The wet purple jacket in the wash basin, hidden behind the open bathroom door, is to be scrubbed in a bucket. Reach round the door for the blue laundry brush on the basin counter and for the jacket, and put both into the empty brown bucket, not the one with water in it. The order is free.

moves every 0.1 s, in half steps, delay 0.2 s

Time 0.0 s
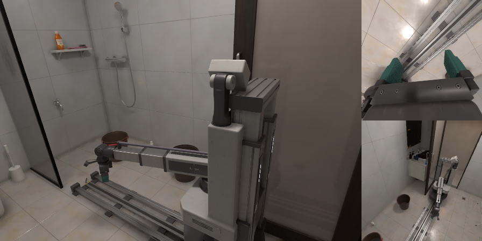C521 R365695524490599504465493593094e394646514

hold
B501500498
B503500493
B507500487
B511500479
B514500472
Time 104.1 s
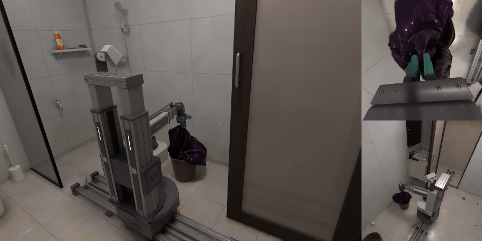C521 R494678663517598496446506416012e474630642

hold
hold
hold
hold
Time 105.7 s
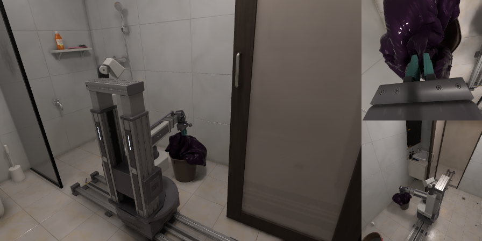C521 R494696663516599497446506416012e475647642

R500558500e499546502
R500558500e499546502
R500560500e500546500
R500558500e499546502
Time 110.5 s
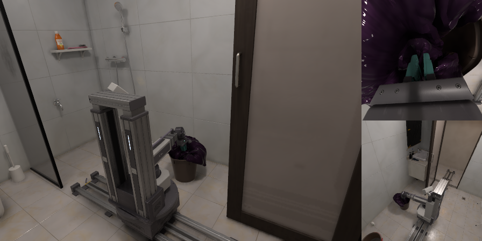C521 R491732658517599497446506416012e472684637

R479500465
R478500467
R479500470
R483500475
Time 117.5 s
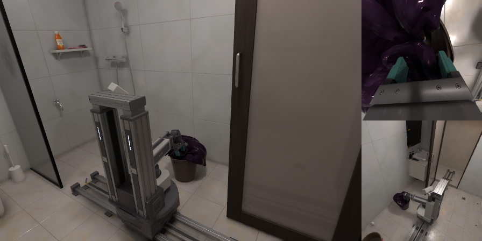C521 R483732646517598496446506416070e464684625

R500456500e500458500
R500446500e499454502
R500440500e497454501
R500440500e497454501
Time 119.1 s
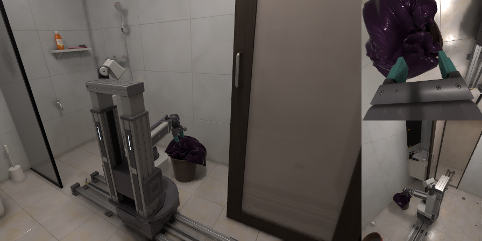C521 R483696646518598496446507416070e464648625

hold
hold
R502502501500502500524
R513502509503508499500
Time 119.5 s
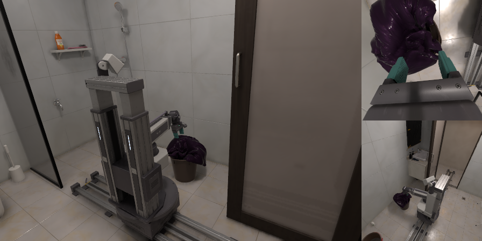C521 R483689646517598496445506416070e464641625

R527500517506518502500
R540500526509526501500
R547500530512530500500
R553502532512532500500
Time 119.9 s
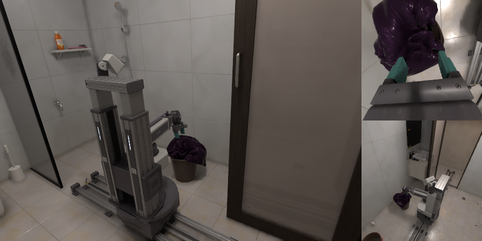C521 R486690648517599497441508420070e467642626

R554500530513532501500
R555500529513532501500
R558500525512532500500
R558500525511532502500
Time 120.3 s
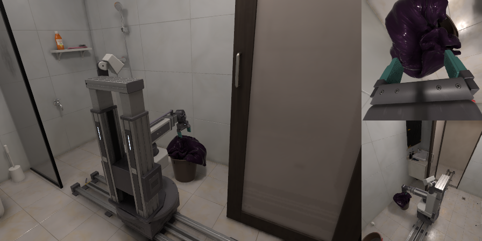C521 R496690654516599501424513436094e476642631

R559500524512534500500
R560498522512534500500
R561498520513532501500
R564498520512532503500
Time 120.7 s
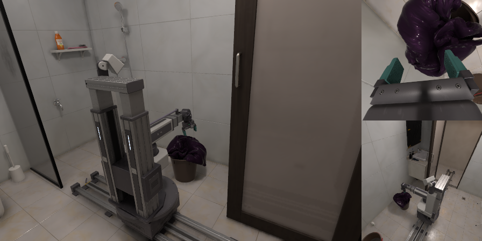C521 R508690659515599506411517457094e487642635

R563498517511530502500
R551498514509524501500
R535500508507518500500
R518500505
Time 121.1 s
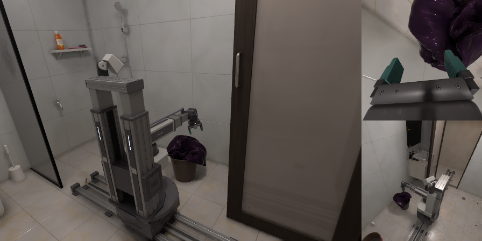C521 R521689663516598511404517480094e498641638

R506500502
R500500500500500500500
hold
hold
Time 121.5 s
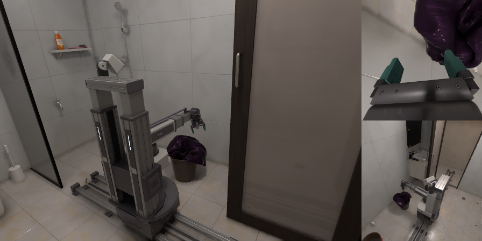C521 R526689665516598513402518489094e502642639

R500502500
R500510500e500510500
R500524500e500524500
R500538500e500538500
R500548500e500544500
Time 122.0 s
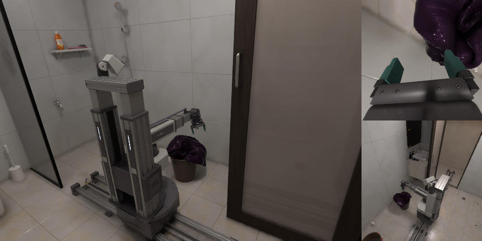C521 R526691664516598513402518489094e502642639

R500558500e502548501
R500560500e503546502
R500562500e502546501
R500560500e500546500
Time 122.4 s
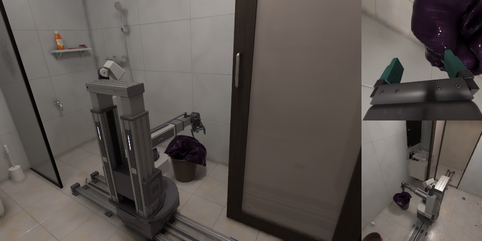C521 R526700664516598512402517489094e503651639

R500558500e500546500
R500560500e500546500
R500560500e500546500
R500558500e500546500
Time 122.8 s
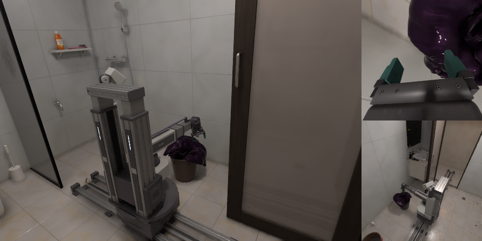C521 R526710664516598512402517489094e503661639

R500560500e500546500
R500560500e500546500
R500558500e500546500
R500556500e498546499
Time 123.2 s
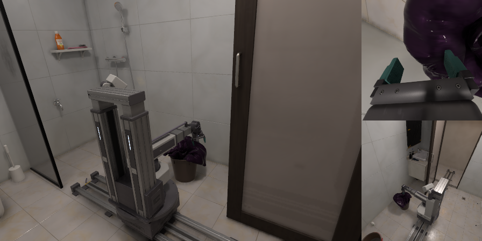C521 R526720664516598512402517489094e503671639

R500550500e497546498
R500538500e497538498
R502520501e497520498
hold
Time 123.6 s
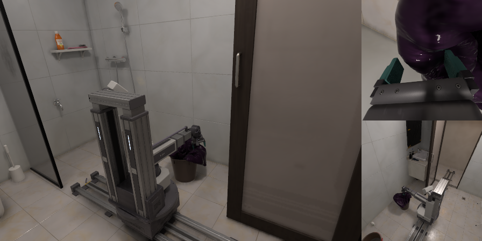C521 R526730664515598512402517489094e503681639

hold
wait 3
R502500501500502496460
R502500501500502496490
R503500502500500496490
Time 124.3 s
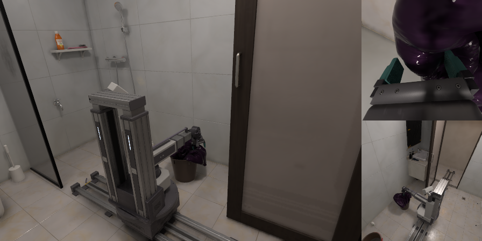C521 R526731664515598512402516489094e503683639

R504500500499500497490
R504500500499500497490
R504500500502500497490
R502500501502500497490
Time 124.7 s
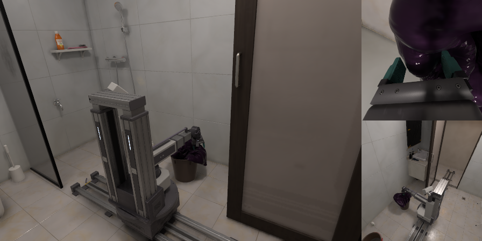C521 R526731664515598512402516489077e503683639

R503500502499500497490
R503500502499500497490
R503500502499500497490
R503500499501500498490
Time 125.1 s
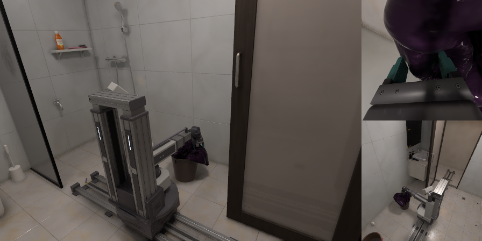C521 R526731664515598512402517489068e503683639

R503500499501500498490
R503500499499500497490
R502500501499500497490
R503500502501500498490
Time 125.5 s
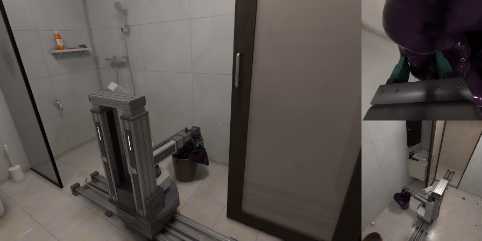C521 R526731664515598513402517489063e503683639

R503500502501502498490
R503500502499502497490
R502500501499500497490
R503500499501500498490
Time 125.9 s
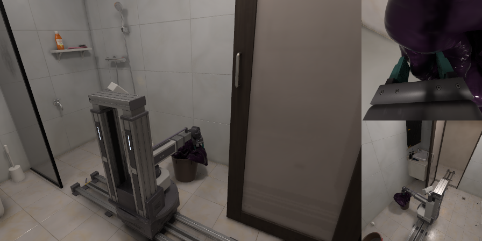C521 R526731664515598513402517489058e503683639

R503500499501500498490
R503500502501500498490
R502500501499500497490
R502500501499500497490
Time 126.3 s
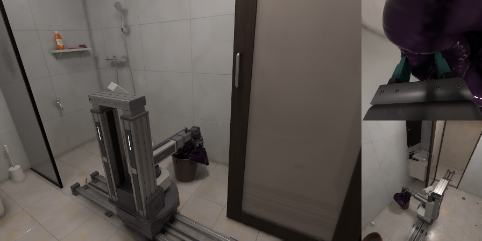C521 R526731664516598513402517489055e502683639

R503500499500500500490
R503500502500500500490
R503500502501500498490
R502500501499500497490
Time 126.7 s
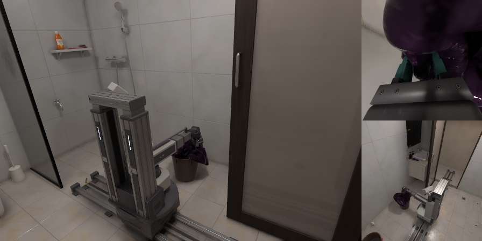C521 R526731664516598513402517489045e502683639

R503500499499500497490
R503500499500500500490
R502500501500500500490
R502500501500500500490
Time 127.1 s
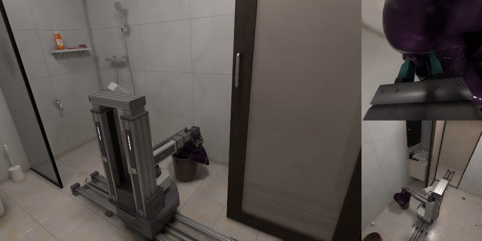C521 R526731664516598512402518489032e502683639

R502500501501500498490
R503500502501500498490
hold
R502502501498502499490
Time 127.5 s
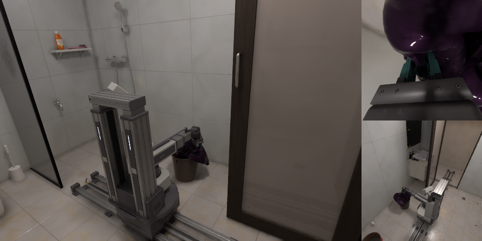C521 R526731664516598513402517489030e502683638

R503502499498502499490
R503500499500500500490
hold
R502500501500500500490
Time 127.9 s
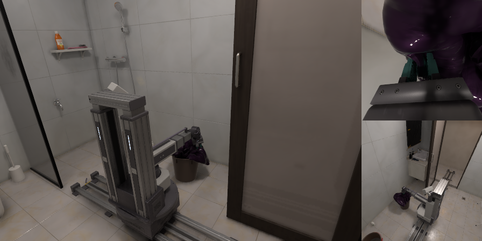C521 R526731664516598512402518489025e502684639

R502502501498500499490
R502502501498500499490
R502500501501502498490
R502500501501502498490
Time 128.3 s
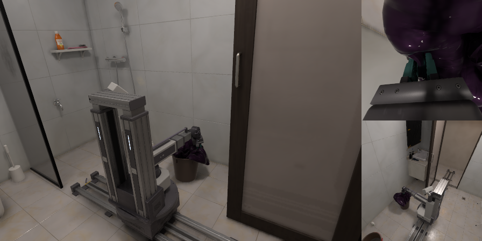C521 R526731664516598513402517489020e502683639

R502500501500500500500
hold
hold
hold
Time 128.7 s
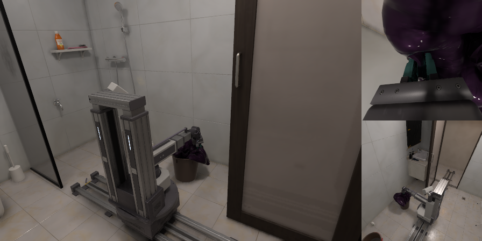C521 R526731664516598513402518489020e502684638

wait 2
R502494501e501494503
R502482501e501480503
R502464501e501466503
R503450502e500456500
R503440502e498452499
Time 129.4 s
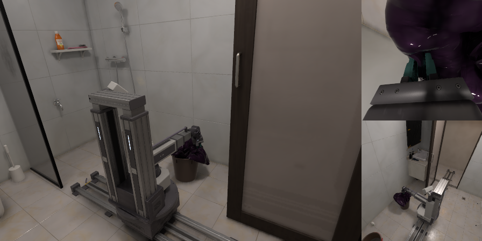C521 R526729664516598513402517489019e502682638

R502440501e497452498
R500440500e497454498
R500440500e498454499
R500440500e500454500
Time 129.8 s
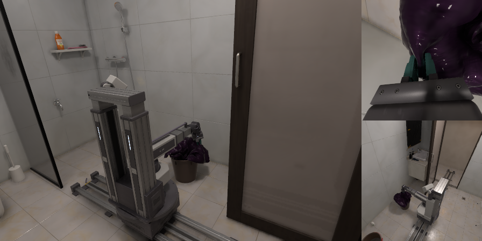C521 R526719664517598513402518489018e502672638

R500450500e502454501
R502468501e503470502
Re503490502
hold
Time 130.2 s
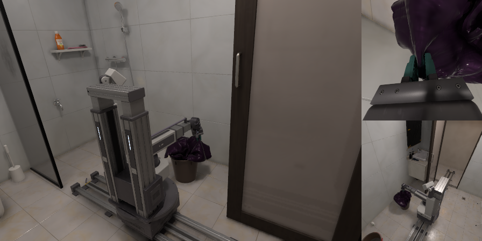C521 R526709664516598513402518489018e502662638

hold
hold
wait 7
R478500498
R453500496497498501500
